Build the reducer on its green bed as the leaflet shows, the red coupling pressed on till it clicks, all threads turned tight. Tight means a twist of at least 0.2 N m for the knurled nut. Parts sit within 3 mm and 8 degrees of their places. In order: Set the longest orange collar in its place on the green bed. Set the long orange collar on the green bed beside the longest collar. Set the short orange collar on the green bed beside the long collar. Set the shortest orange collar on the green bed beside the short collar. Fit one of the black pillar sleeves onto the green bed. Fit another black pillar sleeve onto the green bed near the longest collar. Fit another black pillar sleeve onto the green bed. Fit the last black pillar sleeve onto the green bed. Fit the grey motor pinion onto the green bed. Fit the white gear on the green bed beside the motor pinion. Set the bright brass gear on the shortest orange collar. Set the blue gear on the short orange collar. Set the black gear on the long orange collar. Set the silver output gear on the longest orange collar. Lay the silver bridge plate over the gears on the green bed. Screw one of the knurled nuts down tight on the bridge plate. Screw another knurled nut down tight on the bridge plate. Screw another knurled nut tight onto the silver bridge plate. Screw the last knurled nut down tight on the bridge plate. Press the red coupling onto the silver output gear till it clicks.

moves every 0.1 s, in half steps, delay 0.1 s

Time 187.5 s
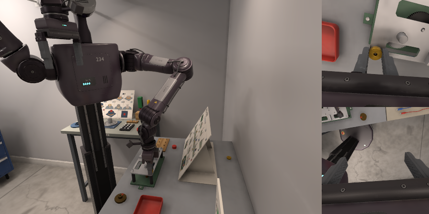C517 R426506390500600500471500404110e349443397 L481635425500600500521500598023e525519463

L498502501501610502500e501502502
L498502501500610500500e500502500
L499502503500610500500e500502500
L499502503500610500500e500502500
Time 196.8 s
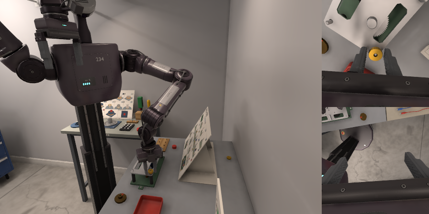C517 R425506389500600500471500404110e349442397 L481636425500600500590500543032e525534474

L498498501500392500500
L499500503500392500500
L499500503499390498500
L498498501499390498500e495518509
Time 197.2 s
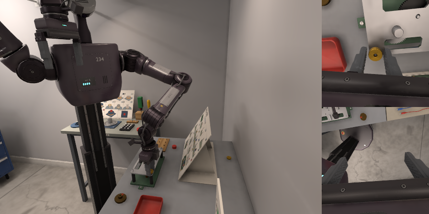C517 R425506389500600500471500404110e349442397 L481636425500600500539500592032e524538478

L498498501500392500500
L498498501500392500500
L499500503500390500500
L498500501500390500500
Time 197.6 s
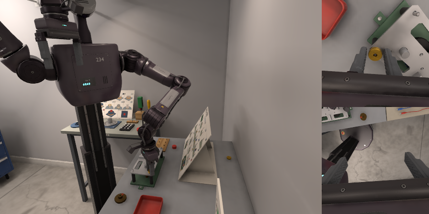C517 R425506389500600500471500404110e349443397 L481636425500600500449500586032e523543481

L498500501500390500500
L498498501500392500500e497502499
L499498503500392500500e501494493
L498498501500390500500
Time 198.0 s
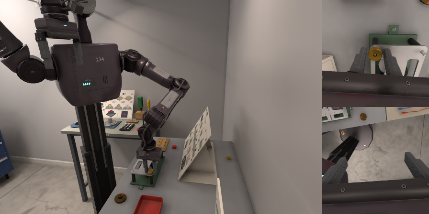C517 R425506390500600500471500404110e349443397 L481636425500600500402500520032e522546483

L498500501500390500500e499500496
L499500503502396499486
L499498503500416500500
L499498503500442500500
